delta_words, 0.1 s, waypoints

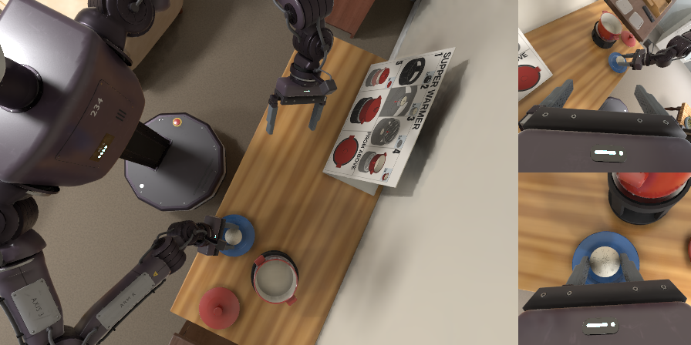R -82 1050 -115, 57 81 -12, -21 0 -98, 54. L 85 787 184, -14 68 -72, -92 -36 -16, 110. Camera 1099, 0 100 9, 100 0 0

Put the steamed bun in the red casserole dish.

R right 17 up 60 near 15 tipaway 0 close 2 L right 0 tipaway 0
